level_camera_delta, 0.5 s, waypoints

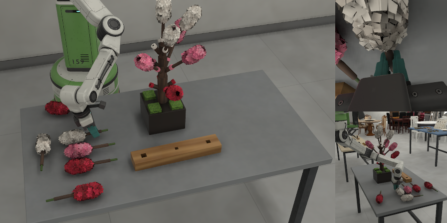R -291 1277 1411, 29 95 10, -32 0 95, 12. Base. Camera 2005, 1 63 77, 100 -1 0

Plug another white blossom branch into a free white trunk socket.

R528336521459482511495 B500500500
